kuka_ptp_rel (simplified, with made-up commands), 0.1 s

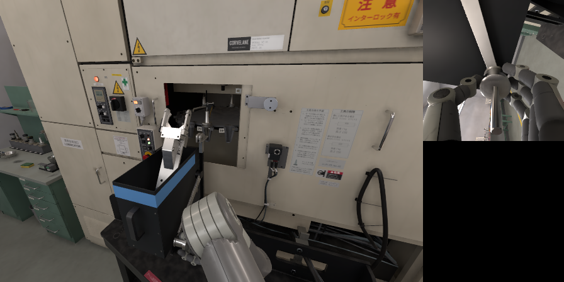R joints -46 49 -39 129 -1 -141 -111, 496 342 1262, 17 98 0, 14 -3 -99, 49, tips 0 -34 175, 30 25 176, 0 39 178, -30 26 177. Torso joints 983. Base. Head 8 22. Camera 32 170 1891, 92 13 -37, 14 -99 0

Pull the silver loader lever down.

PTP_REL {A1 1.84, A2 3.56, A3 1.07, A4 -3.61, A5 1.77, A6 -1.36, A7 -2.67}
GRIP(33.9)
SET_thumb({thumb_x 0.0, thumb_y 1.0, thumb_z 0.2})
SET_middle({middle_x 0.0, middle_y -0.9, middle_z 0.0})
